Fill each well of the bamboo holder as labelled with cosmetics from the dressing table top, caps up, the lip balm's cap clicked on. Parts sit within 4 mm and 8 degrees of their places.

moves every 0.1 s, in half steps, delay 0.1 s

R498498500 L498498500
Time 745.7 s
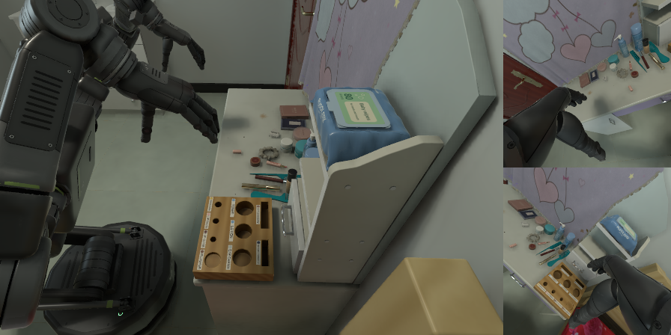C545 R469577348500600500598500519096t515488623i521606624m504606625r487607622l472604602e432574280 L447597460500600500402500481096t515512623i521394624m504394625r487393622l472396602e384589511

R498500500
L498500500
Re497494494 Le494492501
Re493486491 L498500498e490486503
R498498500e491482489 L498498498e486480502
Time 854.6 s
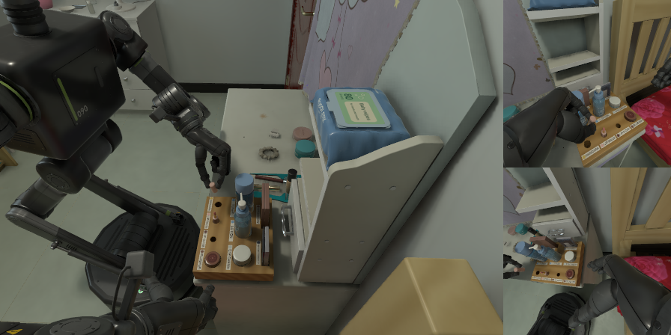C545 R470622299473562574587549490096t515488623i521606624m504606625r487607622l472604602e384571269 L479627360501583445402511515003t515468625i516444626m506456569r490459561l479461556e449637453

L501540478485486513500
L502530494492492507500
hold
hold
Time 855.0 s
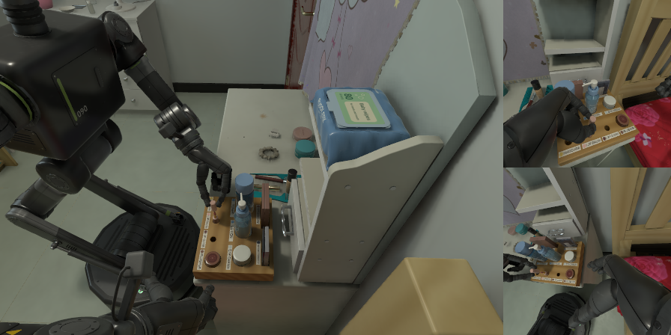C545 R470622299473562574587549490096t515488623i521606624m504606625r487607622l472604602e384571269 L480634353499577436400501503003t515468625i516444626m506456569r490459561l479461556e441642450

L498496502498500500500
hold
hold
hold
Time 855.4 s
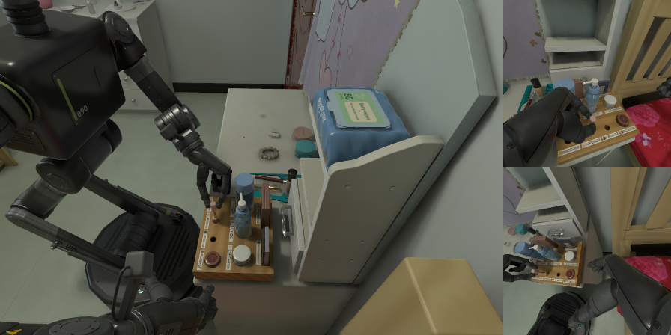C545 R470622299473562574587549490096t515488623i521606624m504606625r487607622l472604602e384571269 L480635353499577436400500502003t515468625i516444626m506456569r490459561l479461556e441642450

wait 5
L498502504500500502500
L498508506498500504500
L498508506
hold
hold
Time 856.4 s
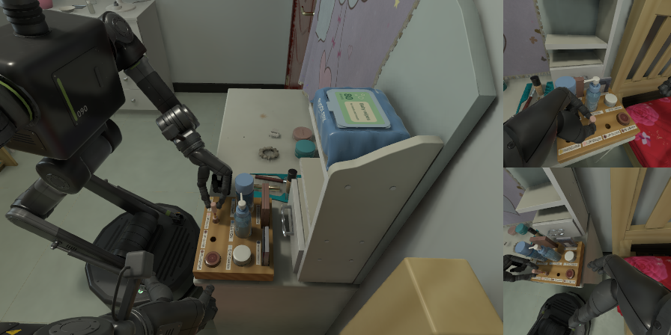C545 R470622299473562574587549490096t515488623i521606624m504606625r487607622l472604602e384571269 L479636354497576435400498502003t515468625i516444626m506456569r490459561l479461556e440643451

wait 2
L498500502
L498502502
L498504502
L498504502
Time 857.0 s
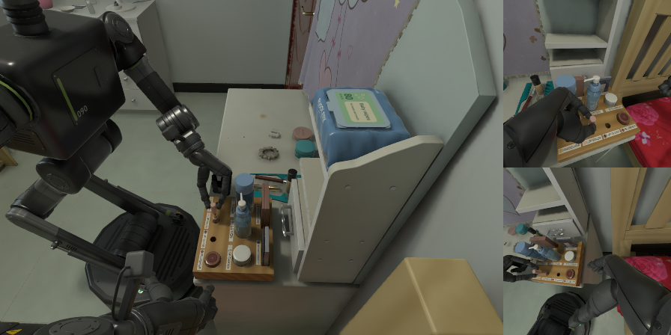C545 R470622299473562574587549490096t515488623i521606624m504606625r487607622l472604602e384571269 L479637354497576435400498502003t515468625i516444626m506456569r490459561l479461556e440643451

L498504502
L500504502
L500504502
L500496502
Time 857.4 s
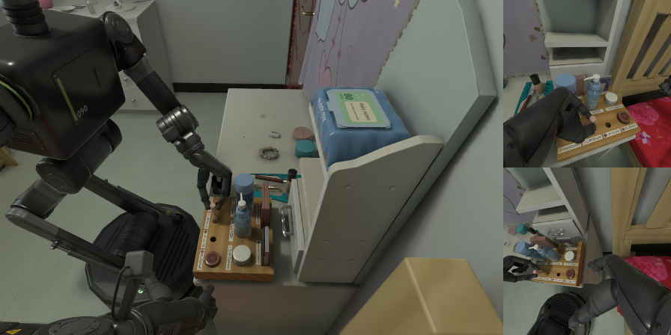C545 R470622299473562574587549490096t515488623i521606624m504606625r487607622l472604602e384571269 L479638354497576435400498502003t516468625i516444626m506456569r490459561l479461556e439643451

hold
hold
hold
L498498502
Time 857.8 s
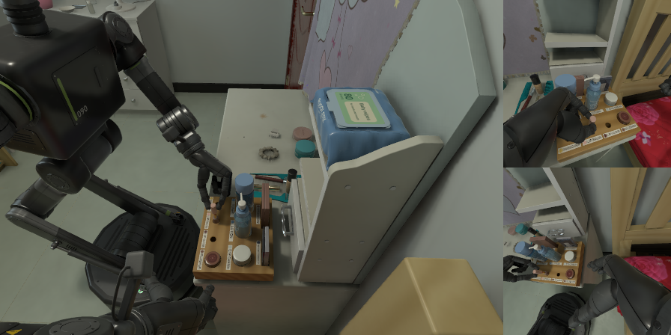C545 R470622299473562574587549490096t515488623i521606624m504606625r487607622l472604602e384571269 L479637354497576435400498502003t516468625i516444626m506456569r490459561l479461556e439643451

hold
hold
L500492502
L500488502
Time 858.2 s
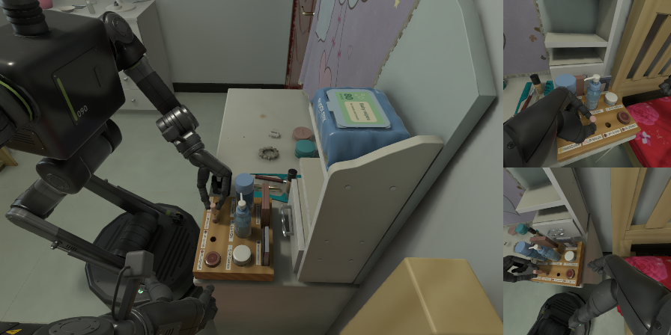C545 R470622299473562574587549490096t515488623i521606624m504606625r487607622l472604602e384571269 L479637354497576435400498502003t516468625i516444626m506456569r490459561l479461556e439643451

hold
hold
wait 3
L498500502
L500502502
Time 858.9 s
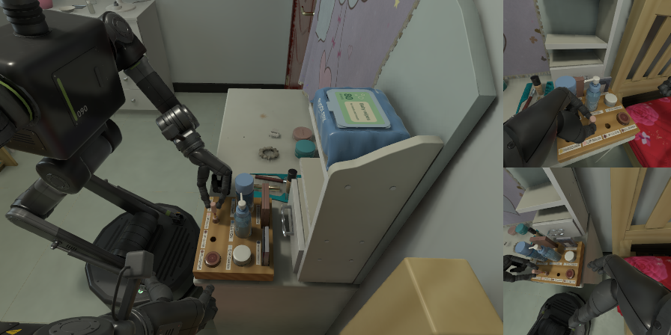C545 R470622299473562574587549490096t515488623i521606624m504606625r487607622l472604602e384571269 L479636354497576435400498502003t516468625i516444626m506456569r490459561l479461556e440643451

L500506502
L500506502
L498504502
L498502502
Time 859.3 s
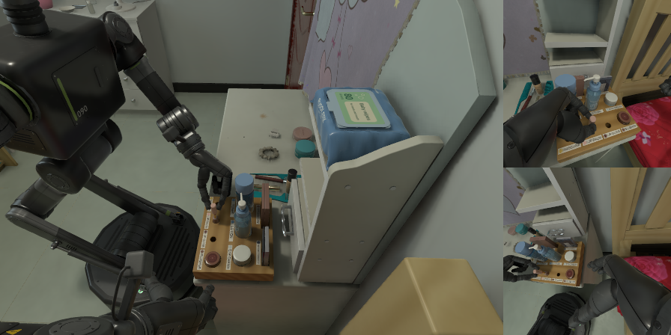C545 R470622299473562574587549490096t515488623i521606624m504606625r487607622l472604602e384571269 L479637354497576435400498502003t516468625i516444626m506456569r490459561l479461556e439643451

L498504502
L500504502
L500504502
hold
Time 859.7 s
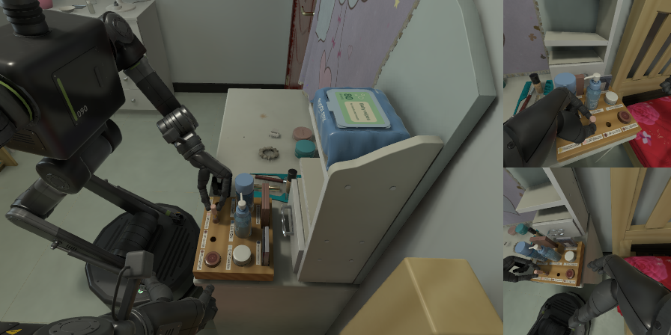C545 R470622299473562574587549490096t515488623i521606624m504606625r487607622l472604602e384571269 L479638354497576435400498502003t516468625i516444626m506456569r490459561l479461556e439644451

hold
hold
Lt500491498i501507498m500500499l500499499
L500502502t500487496i501511496m500500498r500500498
L500506502t500485495i502514495m500500497r500500497l500499498
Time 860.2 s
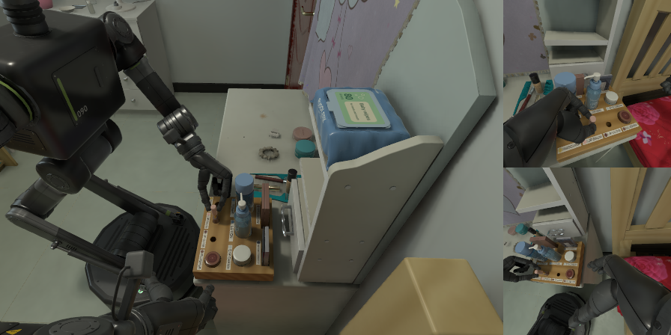C545 R470622299473562574587549490096t515488623i521606624m504606625r487607622l472604602e384571269 L479639354497576435400498502003t516468625i516444626m506456569r490459561l479460555e439644452

L498510502t501484495i503516494m500500497l500499498
L498510502502500500500m500500497r500499497l500499498
L500510502l500499498
L500508502m500499498
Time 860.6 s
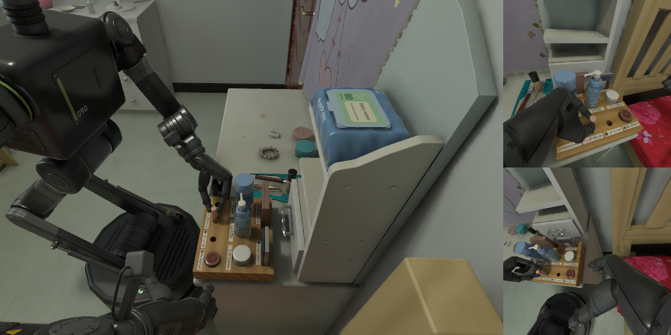C545 R470622299473562574587549490096t515488623i521606624m504606625r487607622l472604602e384571269 L479641354497576436400498502001t515466624i517444626m506456565r490459558l478459553e438644452

L500508502t502485495r499499499
L498508502
L500508502
L500508502
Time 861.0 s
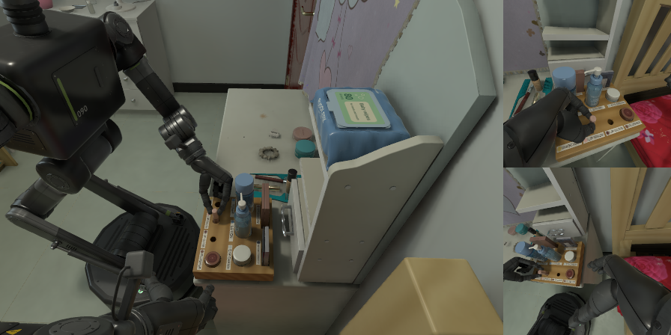C545 R470622299473562574587549490096t515488623i521606624m504606625r487607622l472604602e384571269 L479643354497577436400498502002t515466624i517444626m506455563r490457556l478458552e437645452

L500510502
L498512502
L498514502
L500514502
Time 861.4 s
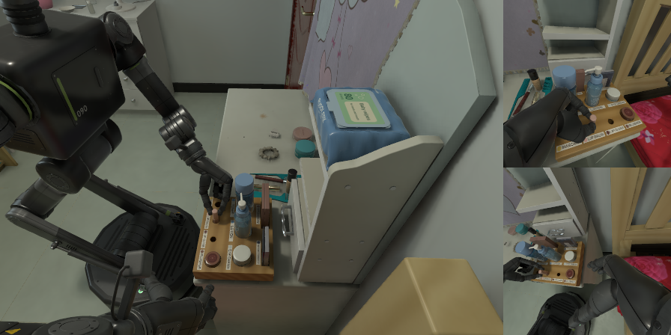C545 R470621299473562574587549490096t515488623i521606624m504606625r487607622l472604602e384571269 L479643354498576436400499502001t516466624i517444626m506455563r490457556l478458552e437645453

hold
L500508500
L498504500
L498500500
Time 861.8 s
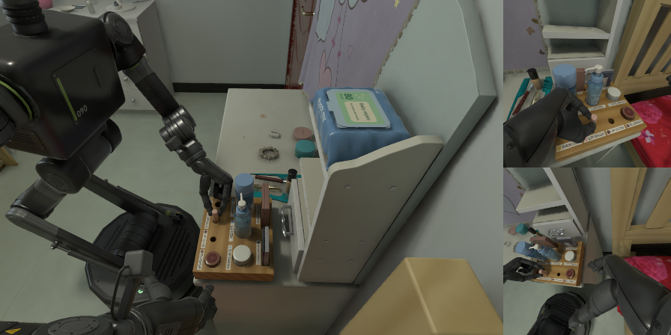C545 R470621299473562574587549490096t515488623i521606624m504606625r487607622l472604602e384571269 L480644354498576435400499502001t517466624i517445626m506455563r490457556l478458552e437645453

L500496502
L500494502
hold
L498496500
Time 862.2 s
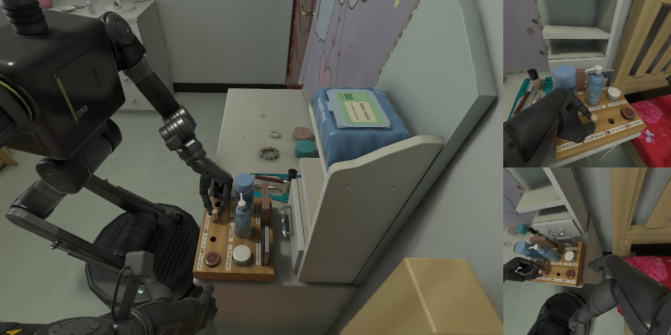C545 R470622299473562574587549490096t515488623i521606624m504606625r487607622l472604602e384571269 L480643354497577436400498502001t516466624i517444626m506455563r490457556l478458552e437645453

hold
hold
Lt501488496i501513495m500500499
Lt501495499i501505499
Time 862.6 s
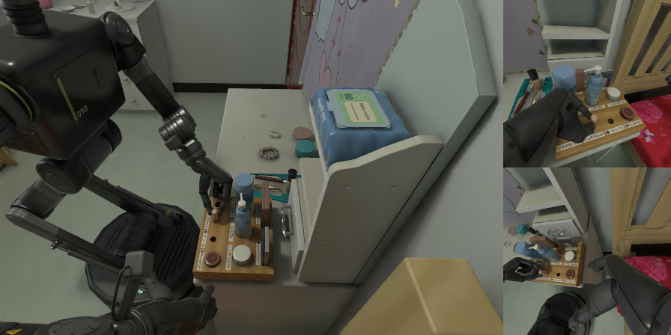C545 R470622299473562574587549490096t515488623i521606624m504606625r487607622l472604602e384571269 L479643354497577436400498502001t515466624i517444626m506455563r490457556l478458552e437645453

Lt500501500i501500500m500500501
Lt500501500i501499500m500500501
Lt500502500i500499500
Lt500502500i499498500
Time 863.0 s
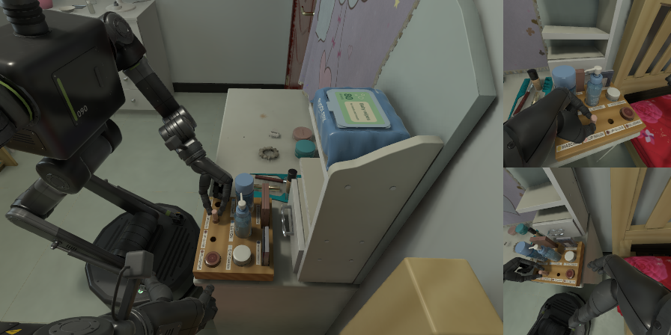C545 R470622299473562574587549490096t515488623i521606624m504606625r487607622l472604602e384571269 L479643354497577436400498502004t515468624i517443626m506455564r490457556l478458552e437645452

Lt500504500i499495500
Lt500508500i499489499m500501505r500502504l500501501
Lt500506500m500500504r500501504l501503503
Lt500503500m500501507r501503504l500501503
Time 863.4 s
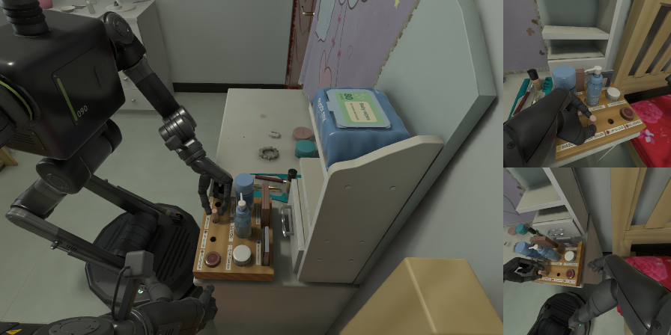C545 R470622299473562574587549490096t515488623i521606624m504606625r487607622l472604602e384571269 L479643354497577436400498502011t515472624i516438626m507455565r490458557l478458552e437645453

Li499498500m500501505r500501505l501501505
Lm500501505r500501505l501500504
Lr500499503l501501504
Lm500500502r500500502l500500502
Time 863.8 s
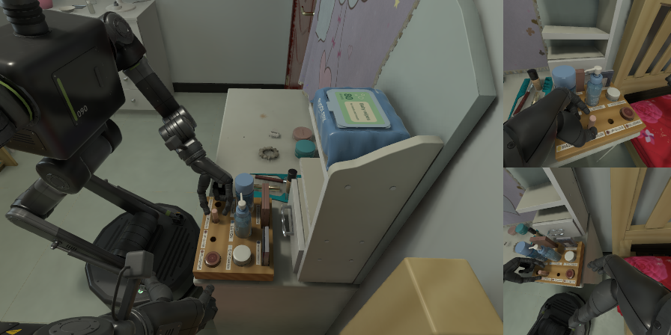C545 R470622299473562574587549490096t515488623i521606624m504606625r487607622l472604602e384571269 L479643354497577436400498502016t515475624i515431625m507457572r490460564l479461557e437645453

L500496504
L501486508500502500500r500500501l500500501
L499474512502504498500
L497470520507512491500e527486516
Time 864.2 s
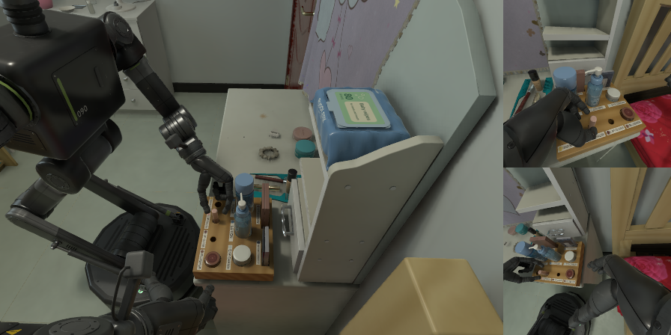C545 R470622299473562574587549490096t515488623i521606624m504606625r487607622l472604602e384571269 L480642355497577436400498503016t515475624i515431625m507457574r490460566l478461559e437645453

L494472528511522485500e536480532
L495472538517532481500
L497472544519536479500t500498500i500502500
L503472546520538477500t500497499i500504499
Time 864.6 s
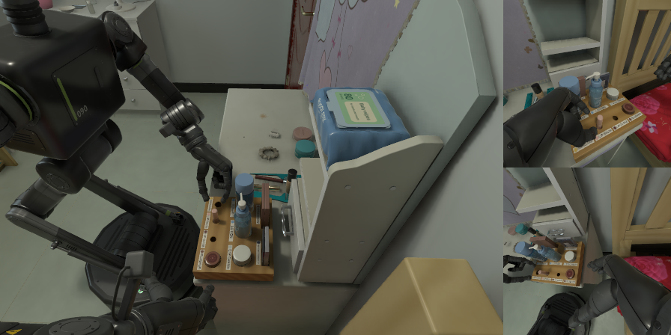C545 R470622299473562574587549490096t515488623i521606624m504606625r487607622l472604602e384571269 L479637361495583444402508519016t515475624i515431625m507457574r490460566l479461560e444641458

L505474548520538475500t500499500i500501500
L511474547520540475500t500497499i500503499
L517478547520540477500t501493498i501508498m500500498r500500498l500500498
L527482544520538477500t501487497i502513497m500500497r500500497l501500497
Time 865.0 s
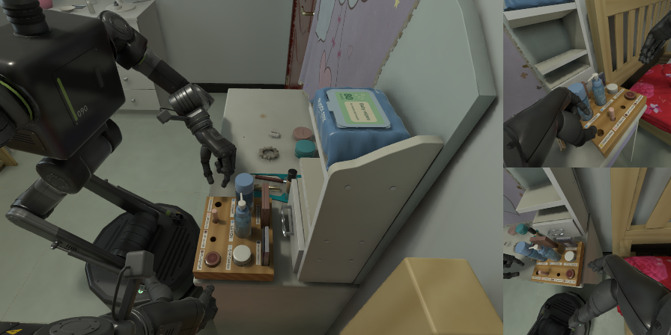C545 R470622299473562574587549490096t515488623i521606624m504606625r487607622l472604602e384571269 L480632370497591458414519546012t515472624i515434625m507457574r490460566l479461560e452634470

L533486542520538477500i502511497m500500497r500500497
L539494538520538477500t499506502i499493502m499500502r500500502l500500502
L542500533520538477500m500500502r500500502l500500502
L546504529518538477500m500500502r500500502
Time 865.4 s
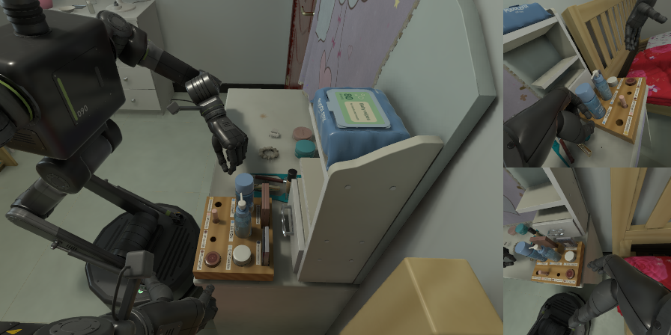C545 R470622299473562574587549490096t515488623i521606624m504606625r487607622l472604602e384571269 L489631379504596473435523573007t515469624i516437625m506457573r490460565l479461559e460622482

L550508527518540475500t500504501m500499501r500500501l500500501
L549516521520538477500
L551520519520538475500
L551526515520538477500
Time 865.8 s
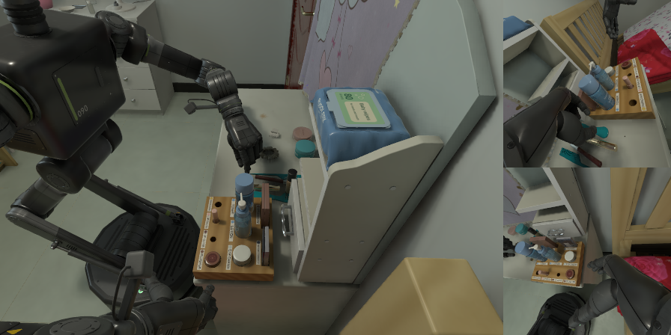C545 R470622299473562574587549490096t515488623i521606624m504606625r487607622l472604602e384571269 L499634384515598485461520590013t515473624i515434625m506456574r490460566l478461560e464614486

L553530514520540475500
L551534511520538475500
L549540511518538475500
L545546509518536477500
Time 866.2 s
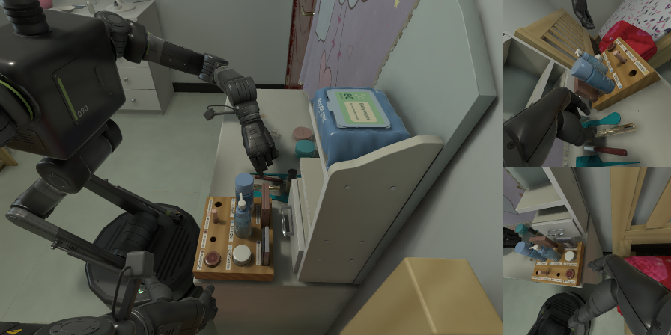C545 R470622299473562574587549490096t515488623i521606624m504606625r487607622l472604602e384571269 L509640386526596492486512598013t515473625i515434625m506456574r490460566l478461560e467611485

L541548509519534479500
L526544504513526483500
L512536505507518489500
L502522502504508494500
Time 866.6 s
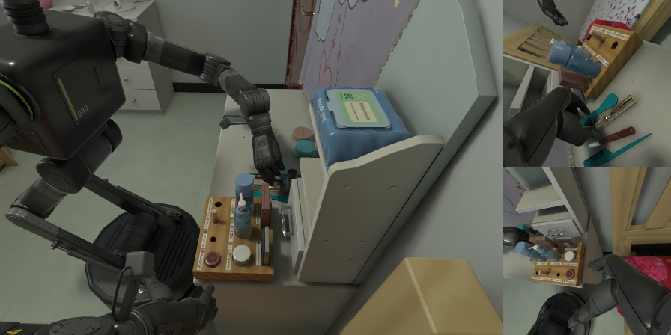C545 R470622299473562574587549490096t515488623i521606624m504606625r487607622l472604602e384571269 L517650387538592496509501600013t515473625i515434625m506456574r490460566l478461560e468610482

hold
hold
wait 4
L498500504
L500504504
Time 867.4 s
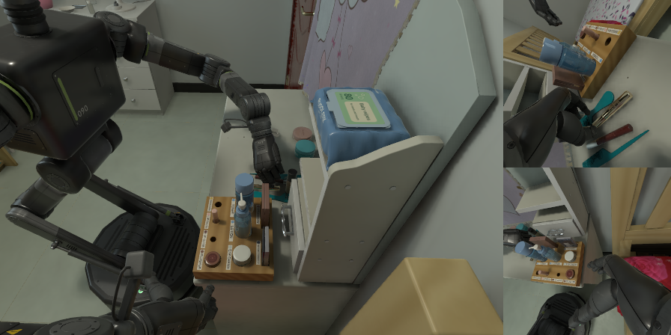C545 R470622299473562574587549490096t515488623i521606624m504606625r487607622l472604602e384571269 L517651387539592496510500600013t515473625i515434625m506456574r490460566l478461560e468610482

L500508504
L500510504500502500500
L498510504
L498510504
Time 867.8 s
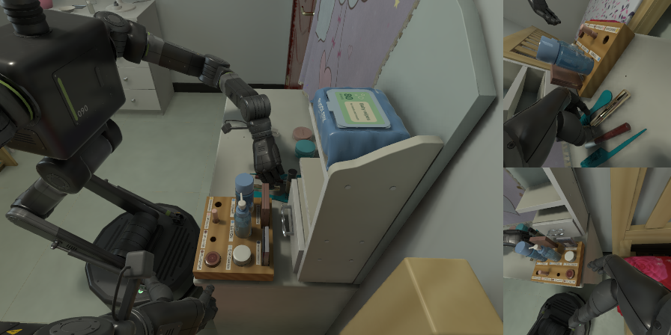C545 R470622299473562574587549490096t515488623i521606624m504606625r487607622l472604602e384571269 L517653388539592496510500599013t515473625i515434625m506456574r490460566l478461560e468611482

L498510504
L500510502
L500510502
L498510502
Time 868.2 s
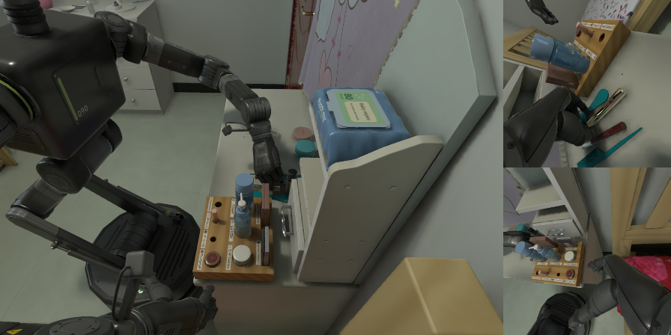C545 R470622299473562574587549490096t515488623i521606624m504606625r487607622l472604602e384571269 L517656388539592496511500599013t515473625i515434625m506456574r490460566l478461560e467612482

L498510502
L500508502t500494500i500503500
L500504498t500493500i500505500
L498502498
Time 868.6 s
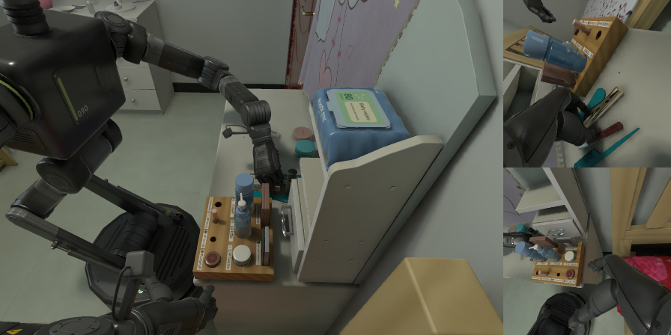C545 R470622299473562574587549490096t515488623i521606624m504606625r487607622l472604602e384571269 L518658388539592496511500599010t515470625i515435625m506456574r490460566l478461560e467613482

L498500498t500495500i500505500
Lt500499500i500501500
Lt501495498i501504498m500500499r500500499l500500499
Lt501493498i501506498m500500497r500500497l501500497
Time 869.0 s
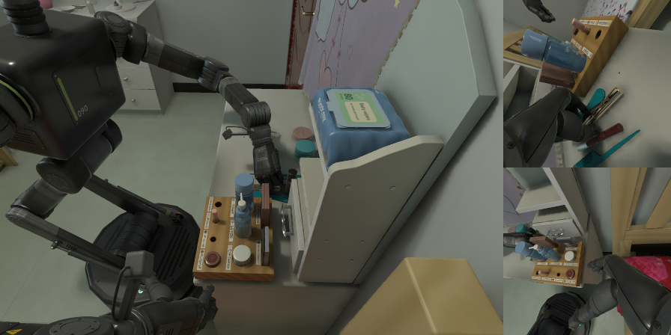C545 R470622299473562574587549490096t515488623i521606624m504606625r487607622l472604602e384571269 L517658387539592496511500599005t515467625i515438626m506456574r490460566l478461560e467613481

Lt501492498i501507498
Lt501493498m500500497r500500497l501499497
L498496502m500500497r500500497l500500497
L496486502500500498500m500500497r500500497
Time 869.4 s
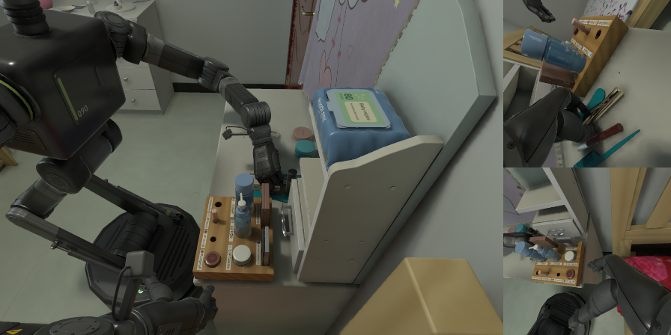C545 R470622299473562574587549490096t515488623i521606624m504606625r487607622l472604602e384571269 L517658387539592496511500599004t515466624i516439625m506456571r490460563l479461557e467613481

L494470502500500494500m500500497r500500497l500500498
L486454501499498482500
L474446498498498470500m500500497r500499498l500499499
L464444496497500462500
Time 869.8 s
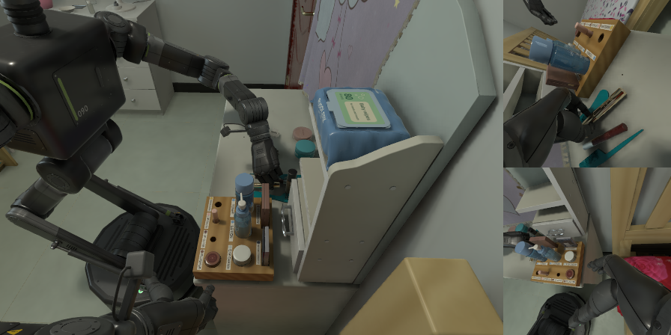C545 R470622299473562574587549490096t515488623i521606624m504606625r487607622l472604602e384571269 L517654388544590496510500599004t515466624i516439625m506456568r490460560l479461554e467612483

L460444497497500458500
L460448497497498456500r499499499l500499499
L460452495495498456500
L459456493495498456500
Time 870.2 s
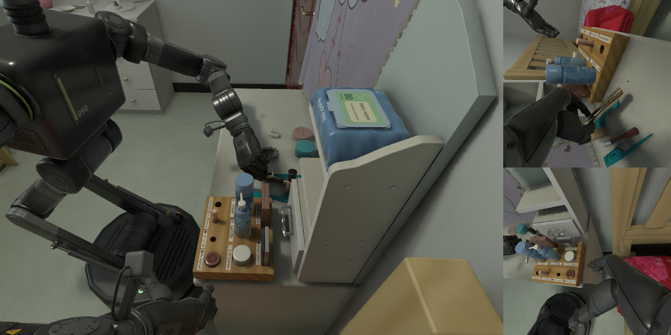C545 R470622299473562574587549490096t515488623i521606624m504606625r487607622l472604602e384571269 L509641386570572495509499600004t515466624i516439625m507456566r490459558l478459553e463616488

L457458493497498456500e482528497
L457460491497498456500
L457460491497498456500
L457464489497498456500
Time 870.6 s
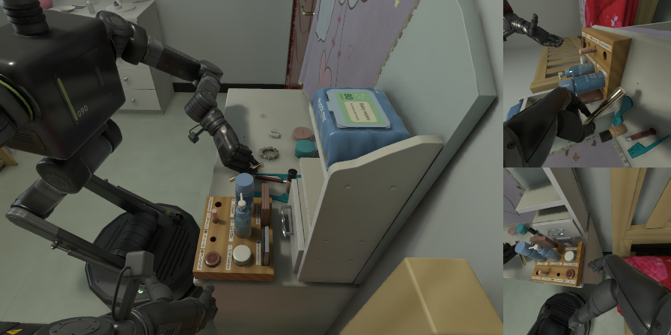C545 R470622299473562574587549490096t515488623i521606624m504606625r487607622l472604602e384571269 L503633384586551494507499600004t515466624i516439625m507456566r490458558l478459553e460620488

L457466487497498456500
L455470483497498456500
L455474481497498454500
L452478477497498454500
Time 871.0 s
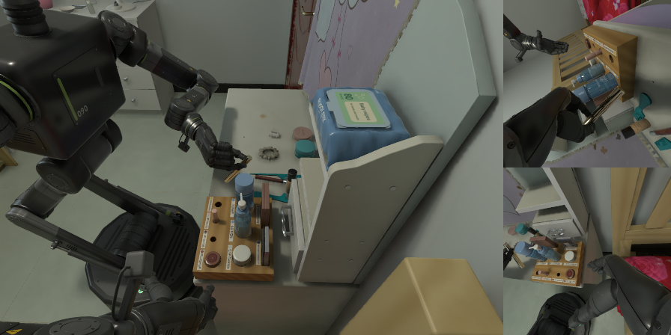C545 R470622299473562574587549490096t515488623i521606624m504606625r487607622l472604602e384571269 L495626381597524495506499600004t515466624i516439625m507456566r490458558l478459553e454628484

L454484473497498454500
L454490467497498456500e472534464
L453498463497498456500e473530462
L457506459497498456500e475528458
